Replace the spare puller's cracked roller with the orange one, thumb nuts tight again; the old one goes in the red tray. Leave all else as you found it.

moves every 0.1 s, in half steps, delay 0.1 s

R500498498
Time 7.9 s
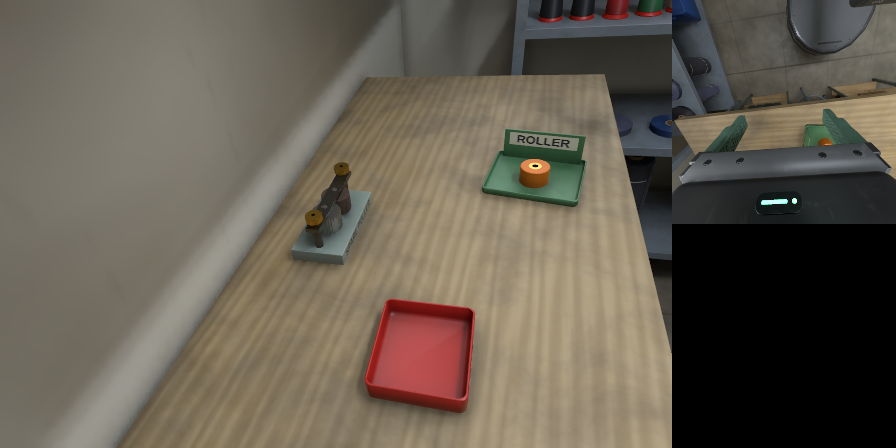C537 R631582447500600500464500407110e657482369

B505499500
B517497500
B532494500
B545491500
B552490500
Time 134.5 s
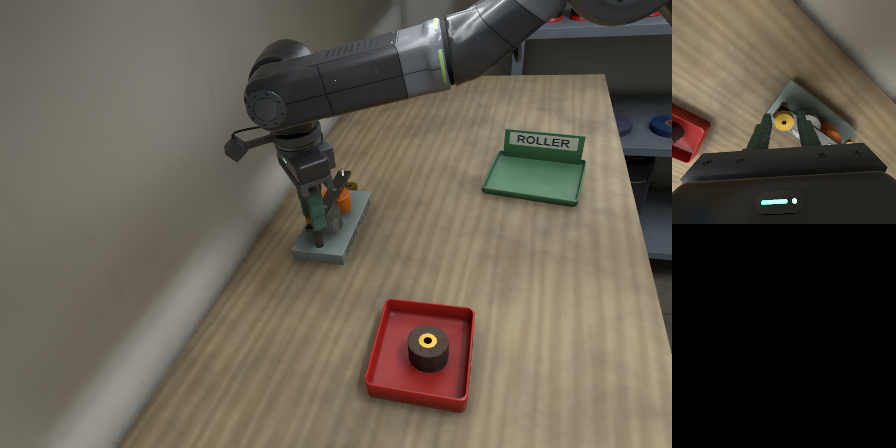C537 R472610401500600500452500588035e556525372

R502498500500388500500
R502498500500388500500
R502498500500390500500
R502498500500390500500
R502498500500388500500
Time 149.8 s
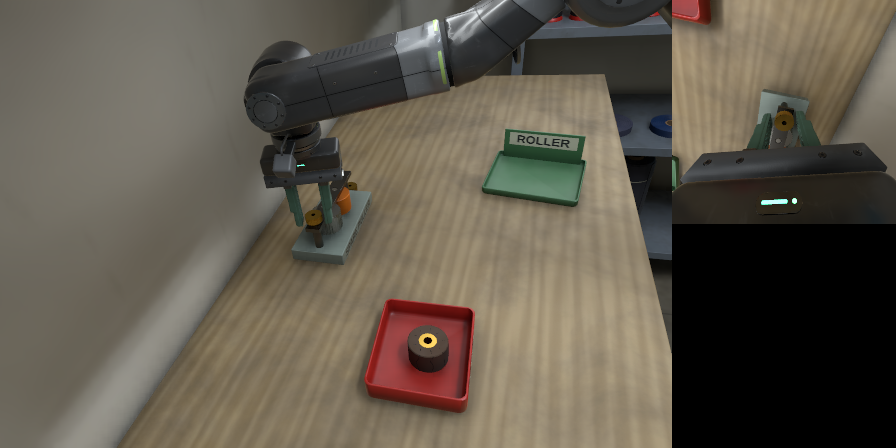C537 R472611401500600500400500492035e556525372

R502496502500390500500
R502498502500390500500
R502498500500390500500
R502498500500388500500
R502498500500388500500
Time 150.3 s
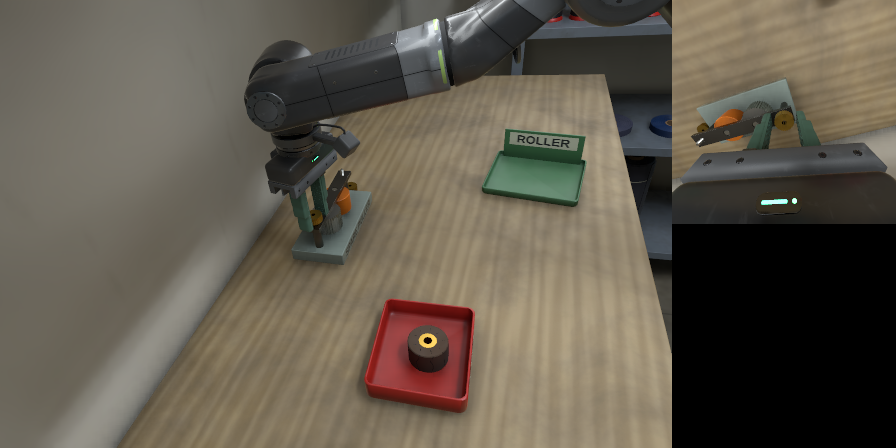C537 R472611401500600500457500410035e556525372

R502498500500390500500
R502498500500390500500
R502498500500388500500
R502500500500388500500
R502500500502390500500
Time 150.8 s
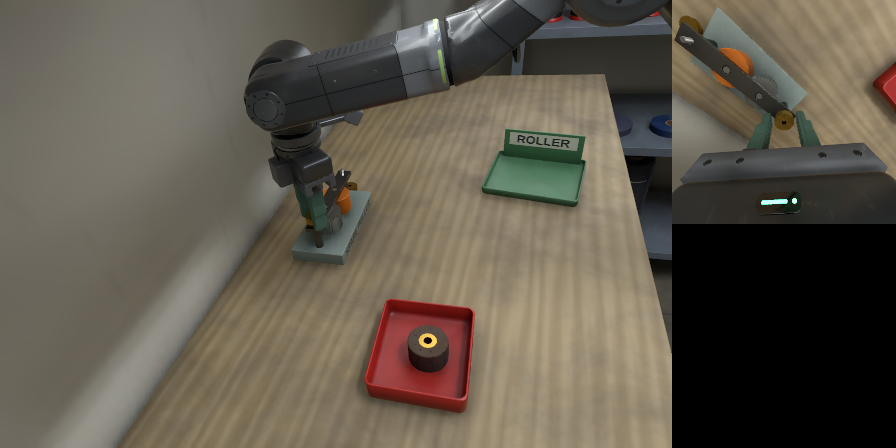C537 R472611401500600500557500418035e556525372

R502498500502390500500
R502496500500388500500
R502498500500388500500
R504498500500390500500
R504498500500390500500
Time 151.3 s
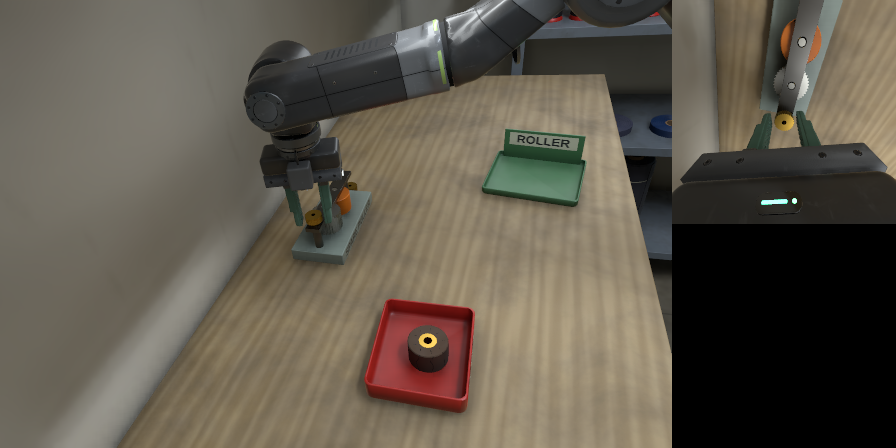C537 R472611401500600500600500507035e556525372

R502498500500388500500
R502498500500392500500
R502498500500410500500
R502498500500432500500
R502498500500462500500
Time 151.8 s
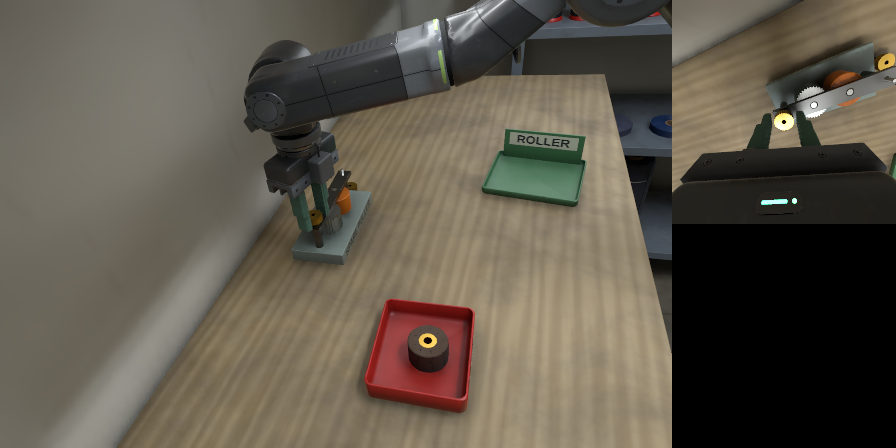C537 R472611401500600500553500585035e556525372

R502498500500486500500
hold
R502498502500500500465
hold
hold
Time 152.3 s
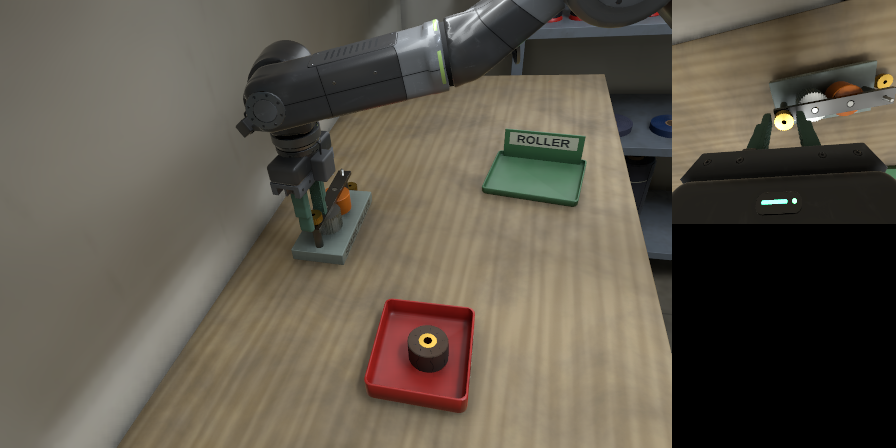C537 R472611401500600500543500590033e556525372

hold
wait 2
R502500500500542502500
R502500500500586502500
R502500500500600500500
R502500500500600500500
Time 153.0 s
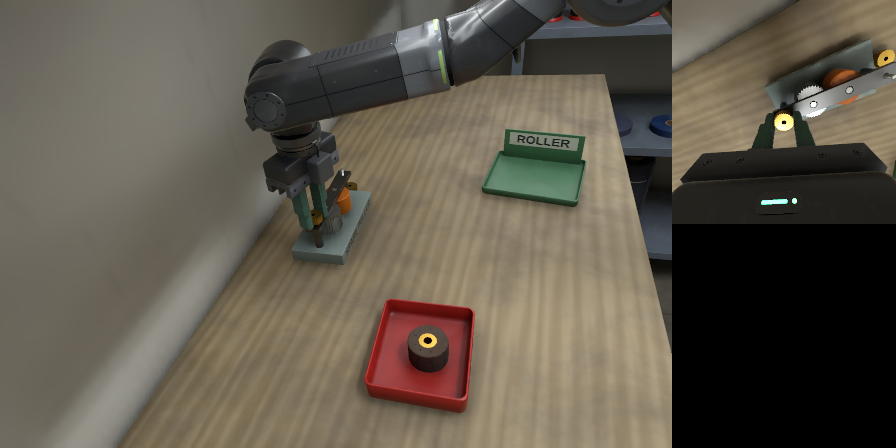C537 R472611401500600500569500573026e556525372

R502500500500600500500
R502500500500600500500
R502500500500600502500
R502500500500600502500
R502500500500600500500
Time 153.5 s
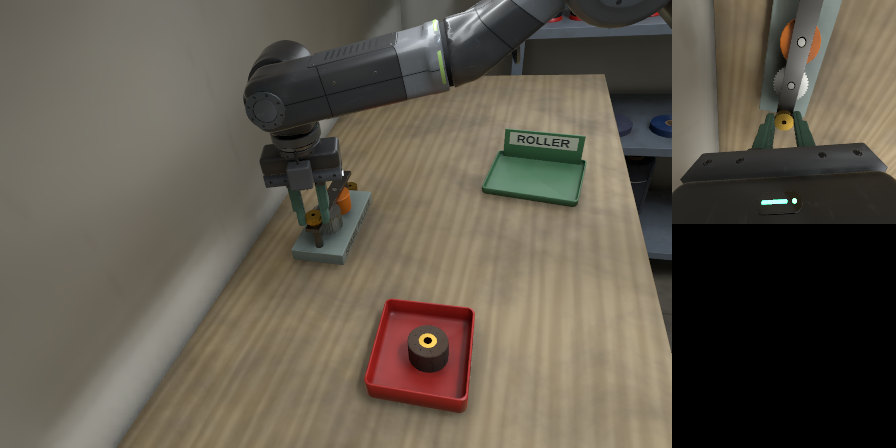C537 R472611401500600500599500487026e556525372

R502500500500602500500
R502500500500602502500
R502500500500600502500
R502500500500600502500
R502498500500600500500
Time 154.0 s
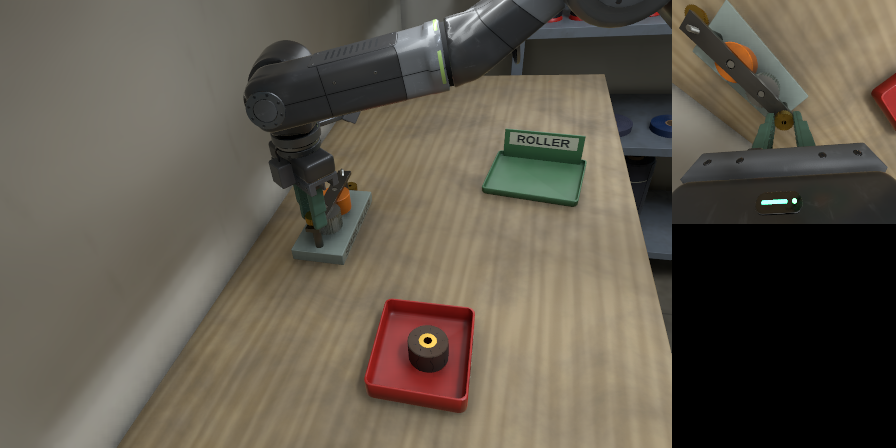C537 R472611401500600500548500412026e556525372

R502500500500600500500
R502500500500600500500
R502500500500602500500
R502498500500598502500
R502498500500582502500
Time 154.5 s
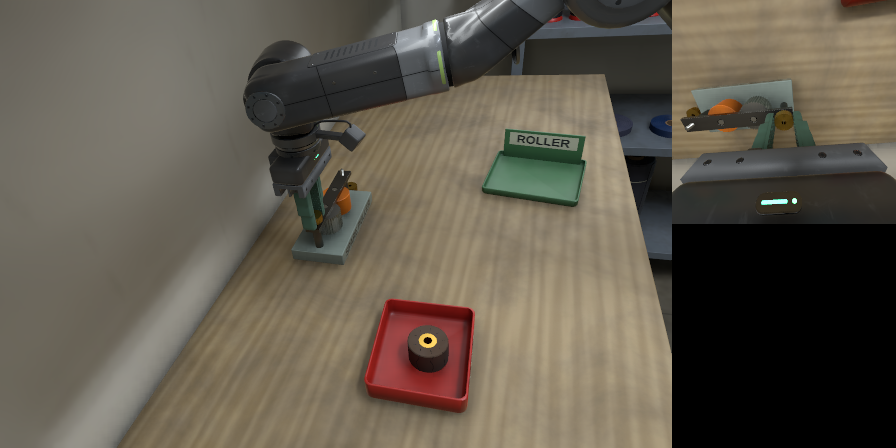C537 R472611401500600500457500410026e556525372

R502498500500562500500
R502498500500536500500
R502498500500516500500
hold
hold
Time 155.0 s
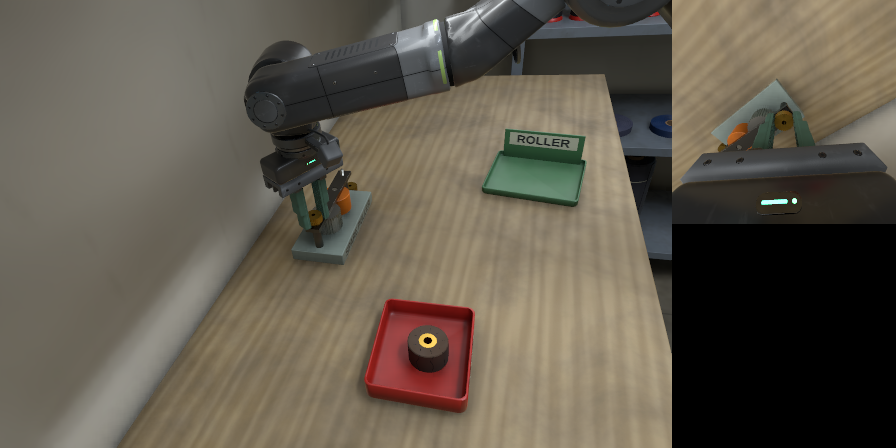C537 R472611401500600500421500438026e556525372

R502498500500502500517
hold
hold
hold
hold
hold
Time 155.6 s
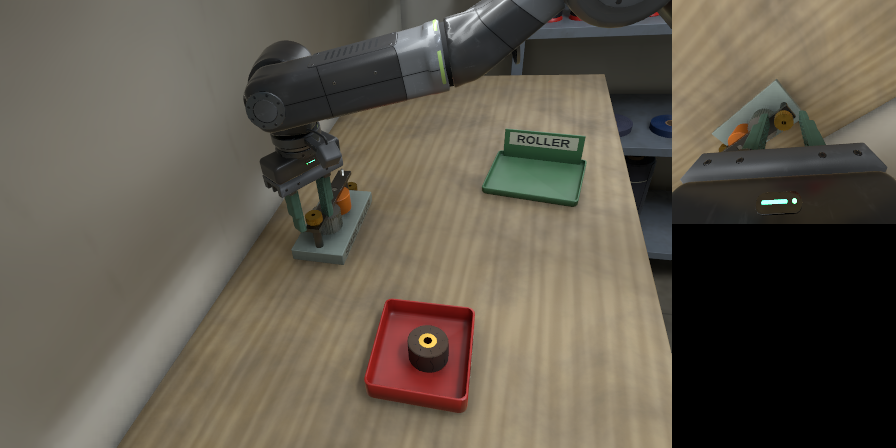C537 R472611401500600500421500439042e556525372

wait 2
R502480500500496500500
R504464502500490500500
R506464512500480502500
R508476522500468500500
R510486528500462500500
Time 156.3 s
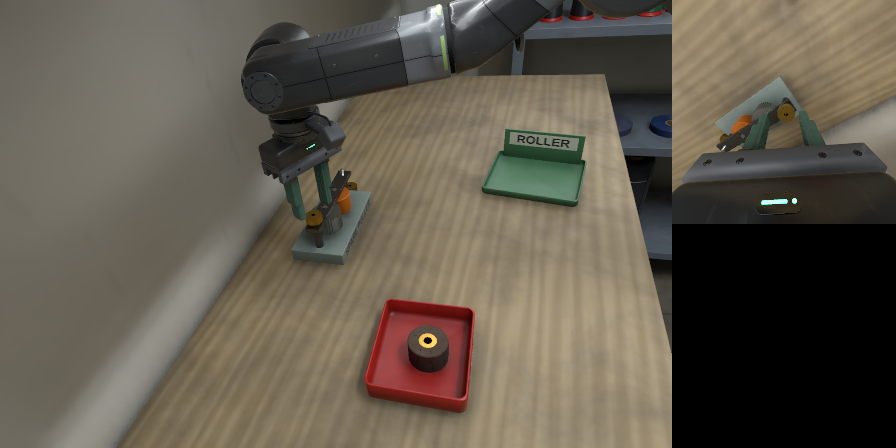C537 R472605403500600500428500431042e557523373

R512492528500462500500
R512494530500462500500
R512498532500462500500
R512500532500464500500
R512498532500464500500
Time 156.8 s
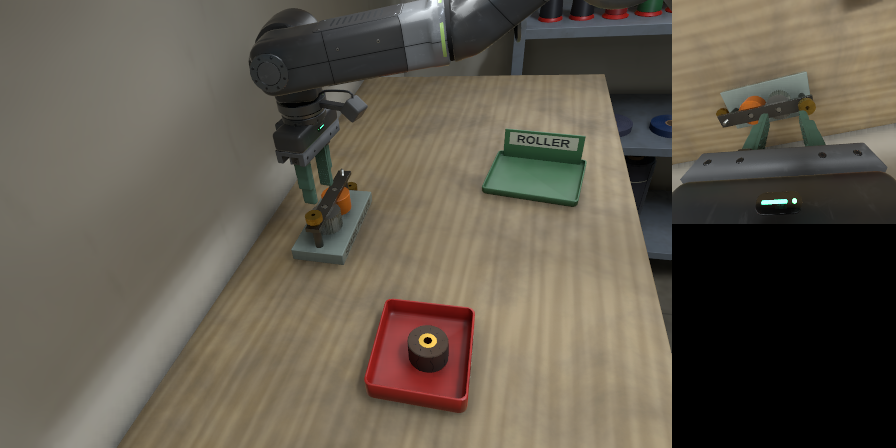C537 R475604411500600500457500410042e558522377

R512498532500462500500
R512498530500462500500
R512498530500462500500
R512498532500462500500
R510498530502464500500
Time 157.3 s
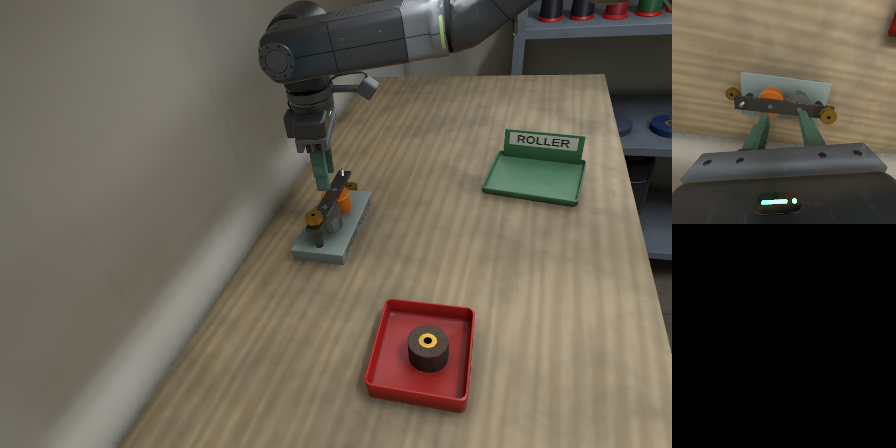C537 R477604419500600500492500400042e559522381

R510498530502464500500
R512498530500462500500
R512498532500462500500
R512498530500462500500
R512498530500462500500
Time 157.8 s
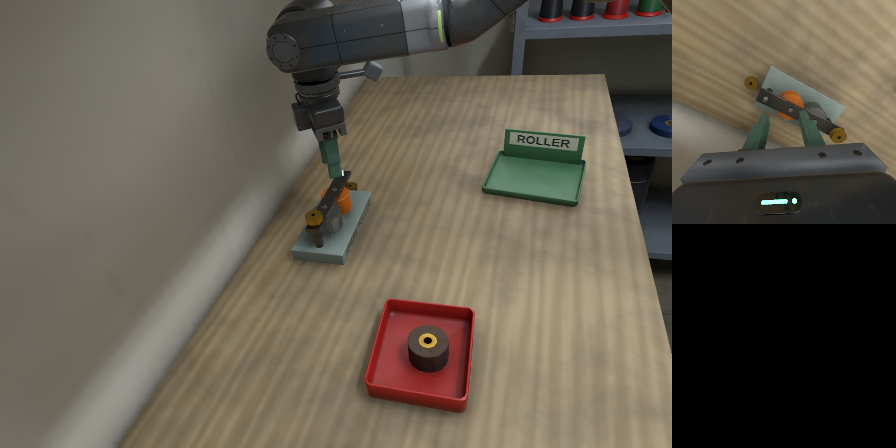C537 R480603428500600500527500404042e560523385

R512500530500464500500
R512500530500464500500
R512498532500462500500
R512498532500462500500
R512502530500462500500
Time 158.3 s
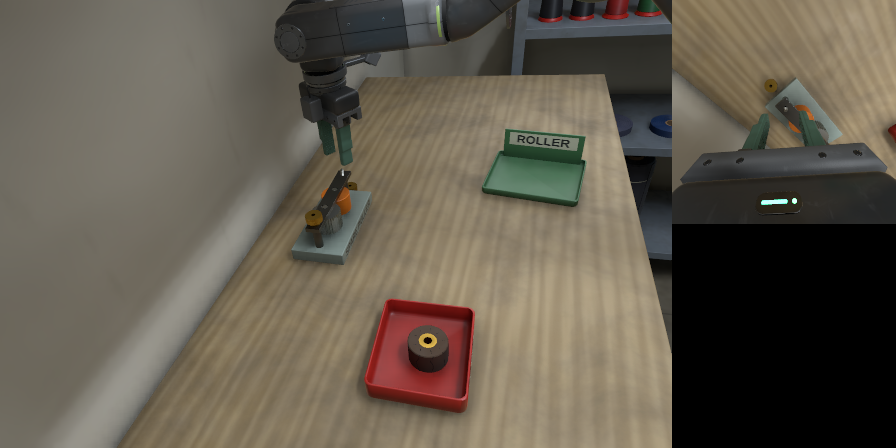C537 R483603436500600500559500419042e561524390

R512506528500462500500
R510512526500464500500
R508518522502464502500
R506524516502462502500
R506526510500462500500
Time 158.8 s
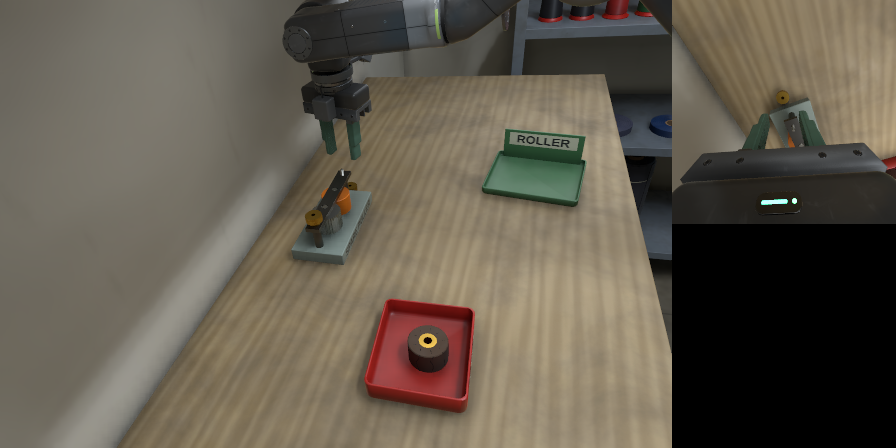C537 R485607444500600500584500445042e561526394

R504532506500466500500
R502536502500470500500
R502542500500482500500
R502544500
R502530498
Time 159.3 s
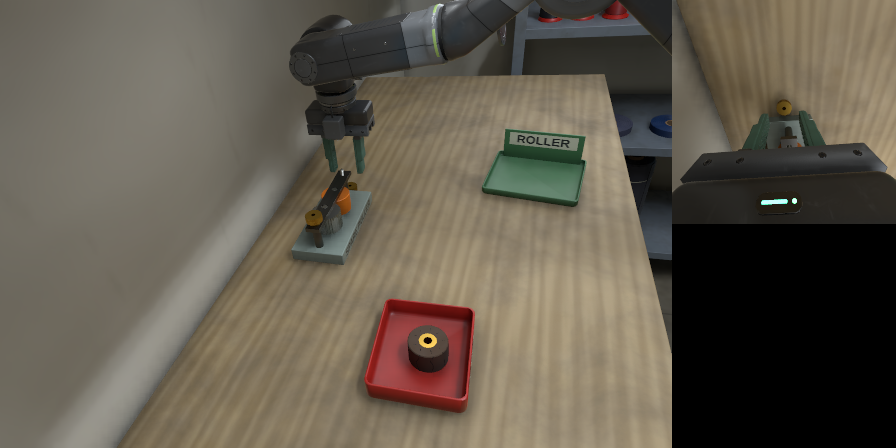C537 R485617445500600500595500468042e559529396

hold
hold
hold
R502516500
R502532500
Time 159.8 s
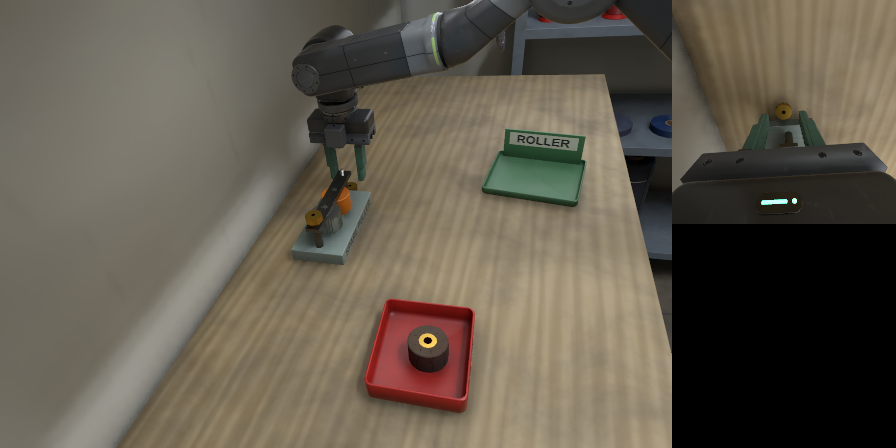C537 R485620445500600500595500468042e558531396

R502538500
R502530500
R502518500
hold
hold
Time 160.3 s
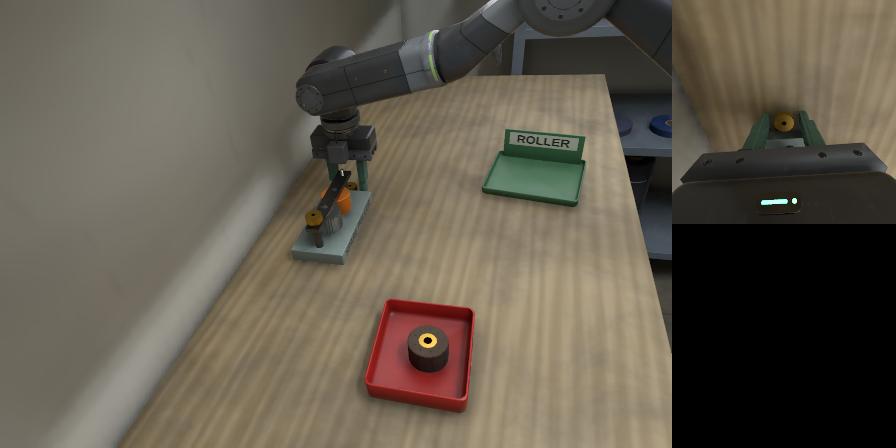C537 R485628445500600500595500468042e557534397

R502496498500500500460
R500498498500500500460
R500498498500500500460
hold
R502498500500500500474
hold
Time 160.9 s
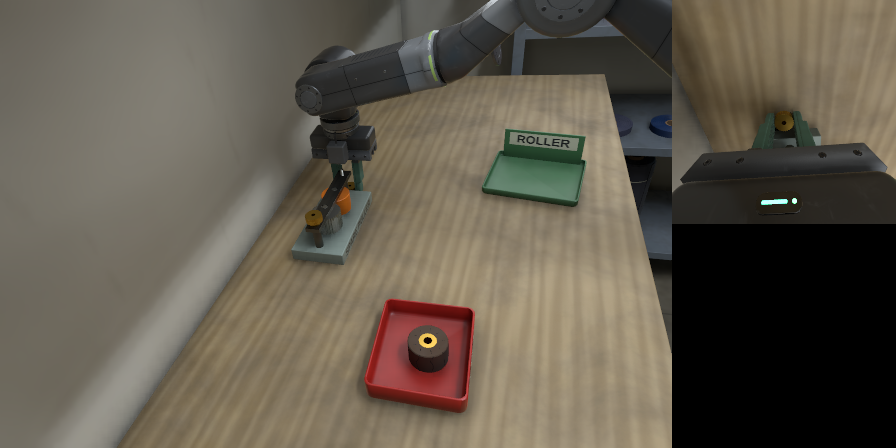C537 R485628445500600500595500468026e557534397

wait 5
R502474498
R502446498
R502418496
R500408492
R496414476
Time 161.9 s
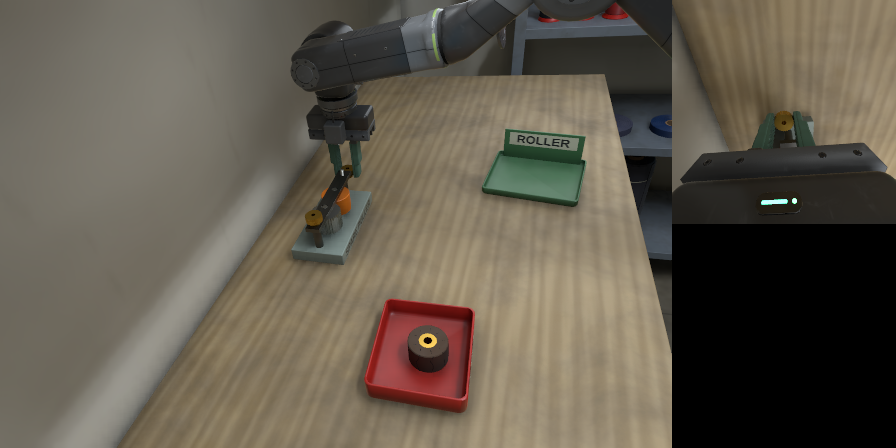C537 R485616445500600500595500468026e559530396

R494436458
R492470454
R494500464
R498510480500500500500
hold
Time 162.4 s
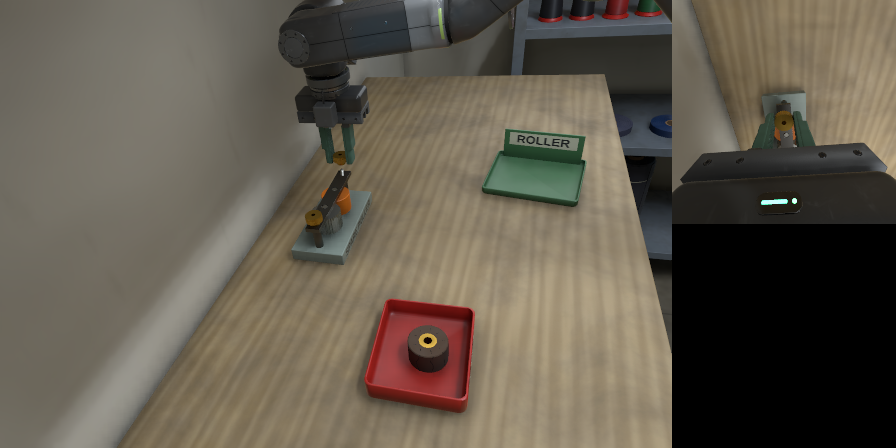C537 R483606435500600500595500468026e561524390

hold
hold
R502504500
R502508500
R502510500
R502510500
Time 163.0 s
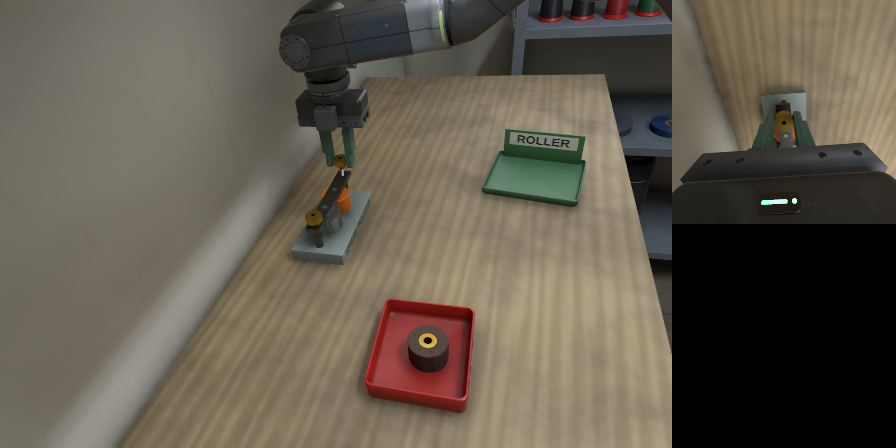C537 R483607435500600500595500468026e561524390

R502512498
R502512500
R502506500
R502500500
hold
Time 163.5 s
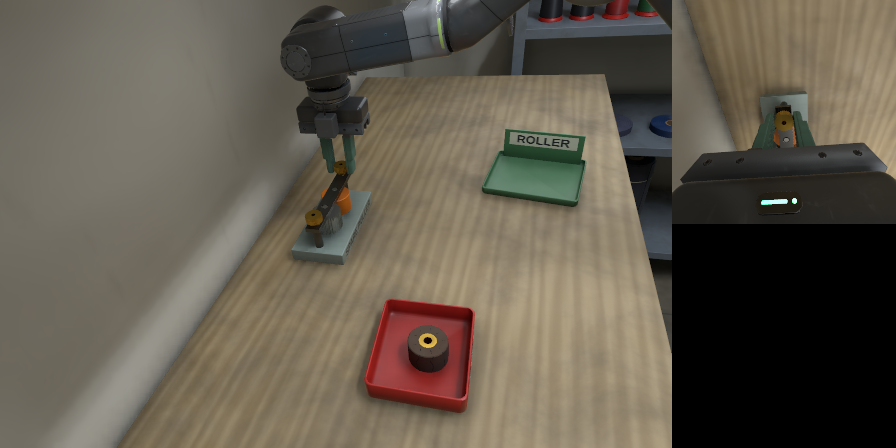C537 R483610435500600500595500468026e560525390

hold
R502500500500542500500
R502500500500584500500
R502500500500600500500
R502500500500602500500
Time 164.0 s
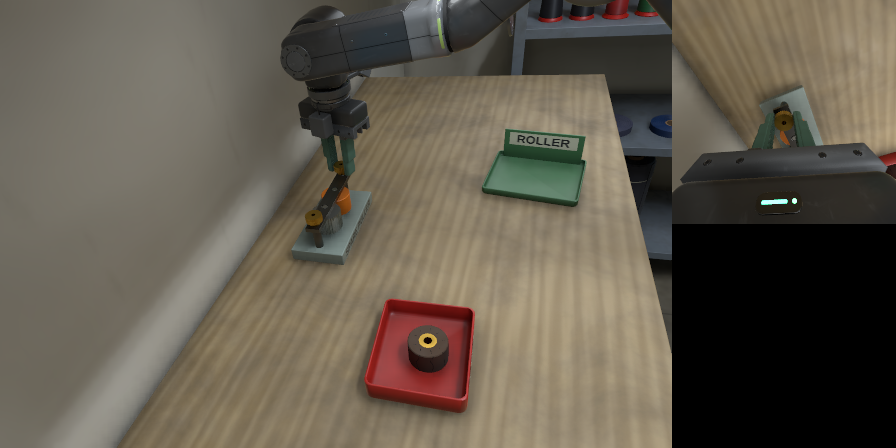C537 R483610435500600500574500433026e560525390

R502500500500602500500
R502500500500602500500
R502500500502602500500
R502498500502602500500
R502498500500602502500
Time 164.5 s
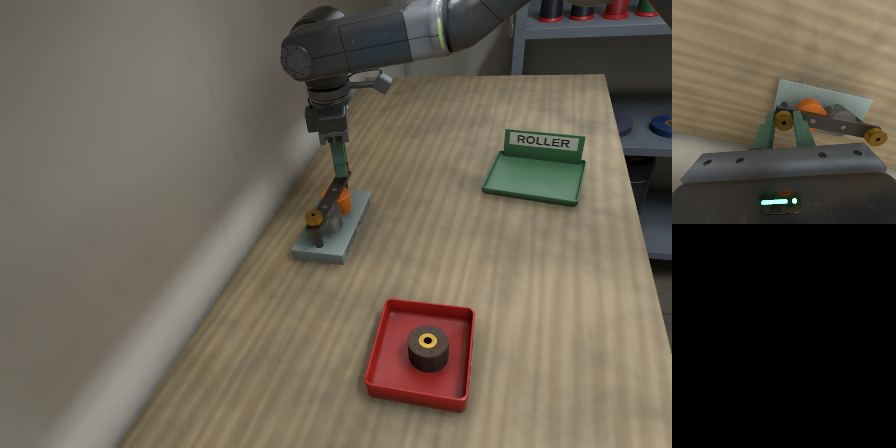C537 R483610435500600500488500401026e560525390

R502498500500602502500
R502498500500602500500
R502498500500602500500
R502498500500602500500
R502498500500602500500
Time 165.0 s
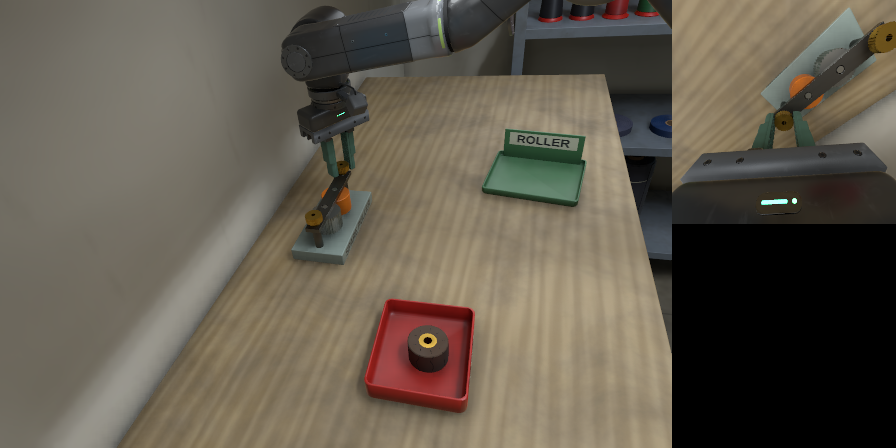C537 R483610435500600500412500453026e560525390

R502498500500602500500
R502498500500602500500
R502498500500602500500
R502498500500602500500
R502498500500602500500
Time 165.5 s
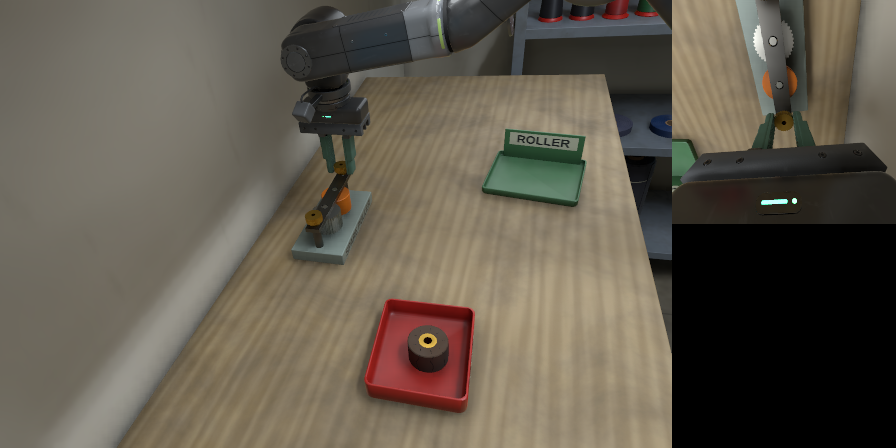C537 R483610435500600500411500545026e560525390

R502498500500600500500
R502498500500600500500
R502498500500600500500
R502498500500584500500
R502498500500562500510
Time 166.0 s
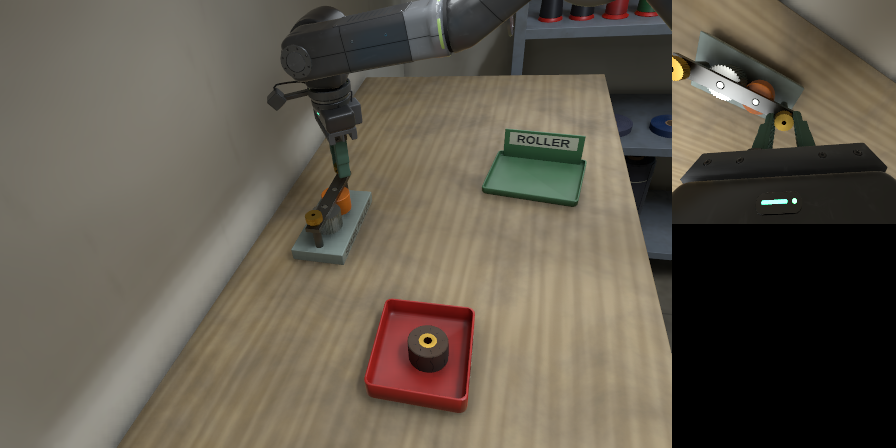C537 R483610435500600500483500599026e560525390

R502498500500534500509
hold
hold
hold
hold
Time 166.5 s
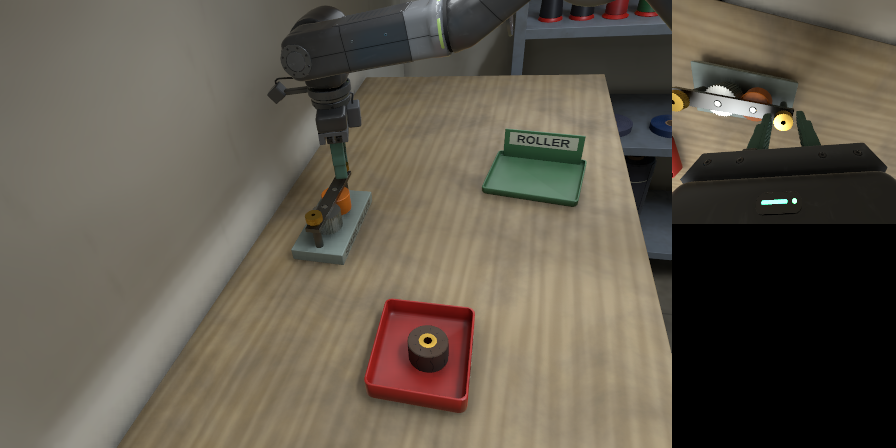C537 R483610435500600500504500600035e560525390

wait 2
R502498500502454500500
R502498500502408500500
R502498498500390500500
R502498498500388500500
R502498500500388500500
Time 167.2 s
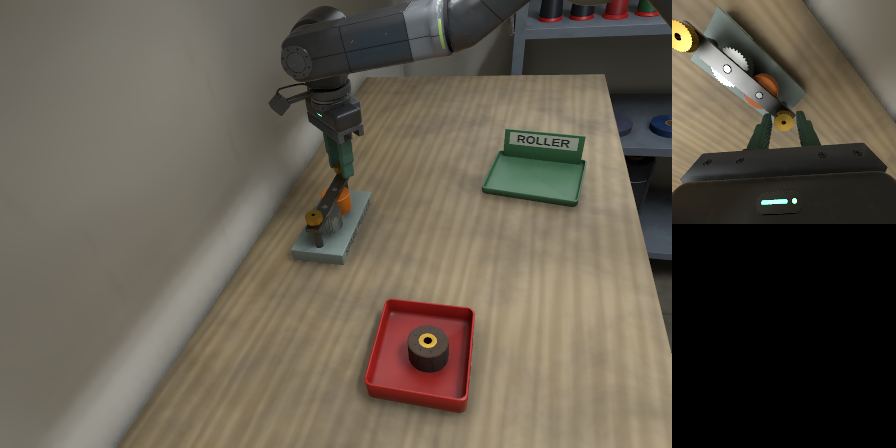C537 R483610435500600500443500582035e560525390

R502498500500390500500
R502498500500390500500
R502498498500388500500
R502498498500388498500
R502498500500390498500
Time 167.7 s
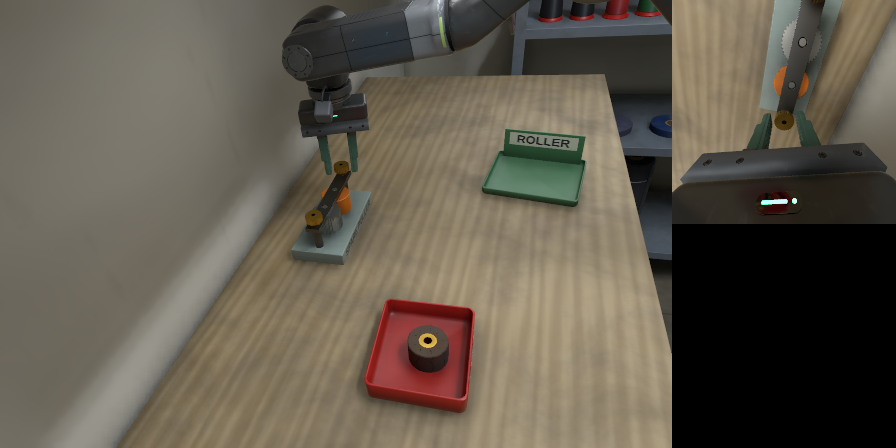C537 R483610435500600500400500491035e560524390

R502500500500390500500
R502498500500388500500
R502498498500388500500
R502498498500390500500
R502498500500390500500
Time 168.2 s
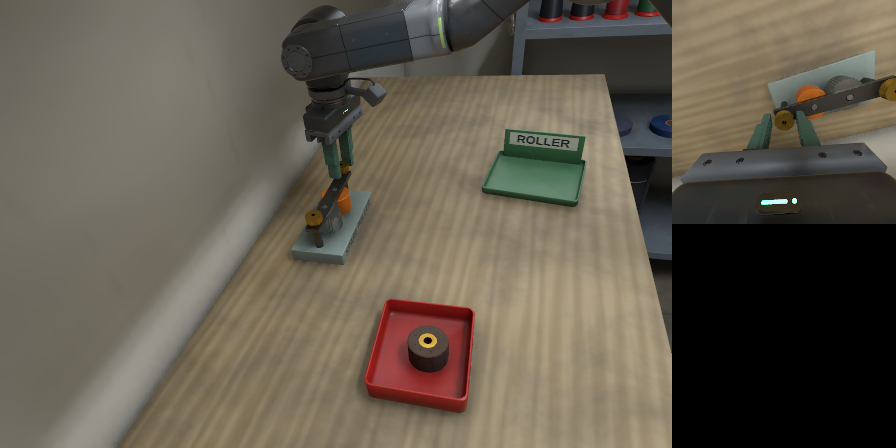C537 R483610435500600500457500410035e560525390

R502498500500388500500
R502500498500388500500
R502498498502390500500
R502498500502390500500
R502498500500388500500
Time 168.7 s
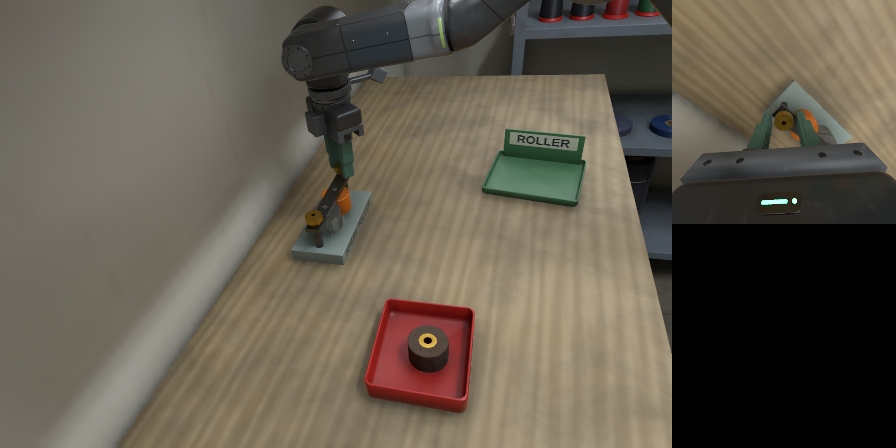C537 R483610435500600500557500418035e560525390

R502498500500388500500
R502498500500390500500
R502498498500390500500
R502500498500388500500
R502498498502388500500
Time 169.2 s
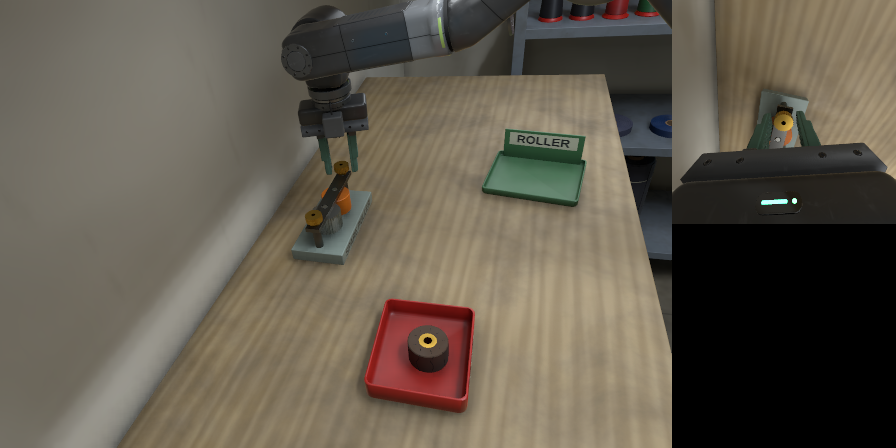C537 R483610435500600500600500508035e560525390

R502498500502392500500
R502498500500410500500
R502498500500432500500
R502498500500462500500
hold
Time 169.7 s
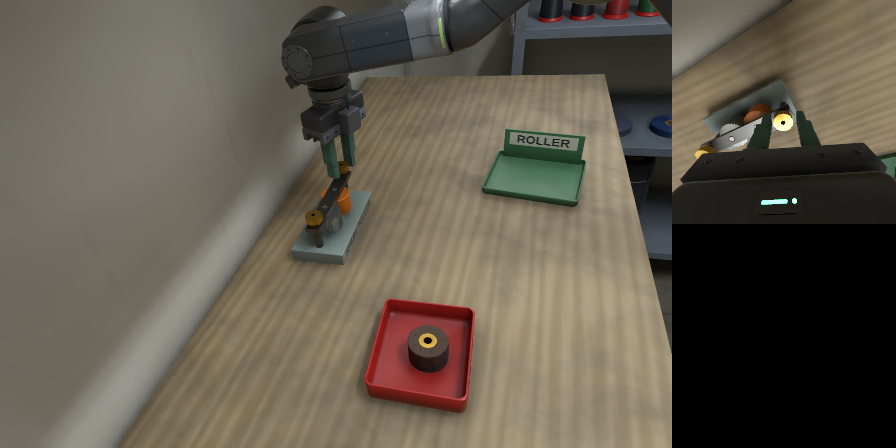C537 R483610435500600500562500578035e560525390

hold
R500498498500500500465
hold
hold
hold
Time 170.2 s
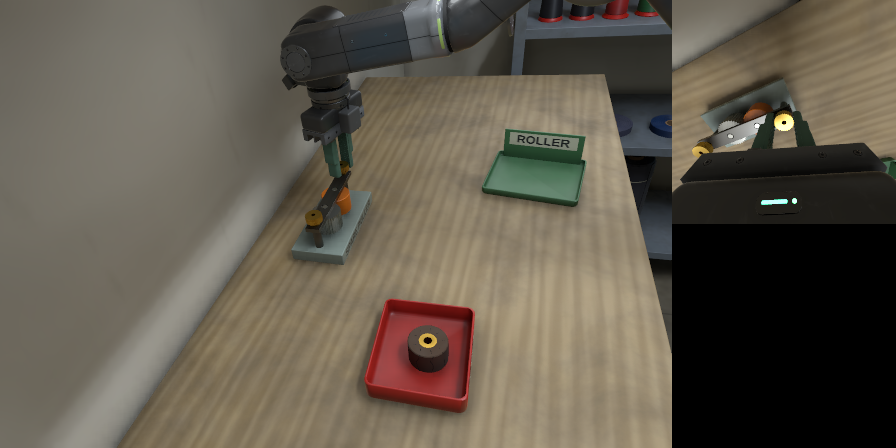C537 R483610435500600500561500580026e560525390

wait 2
R502500500500546502500
R502500500500594502500
R502500500500610500500
R502500500500610500500
R502500500500612500500
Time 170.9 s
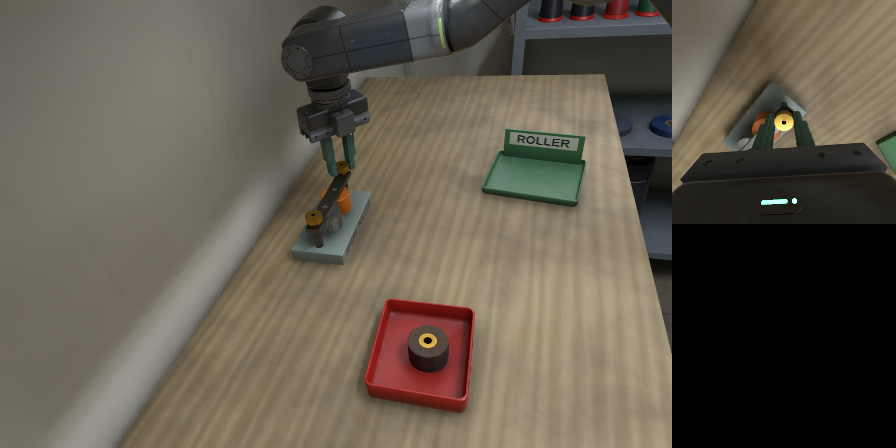C537 R483610435500600500593500536025e560525390

R502500500500612500500
R502500500500610502500
R502500500500610502500
R502500500500612502500
R502500500500612502500
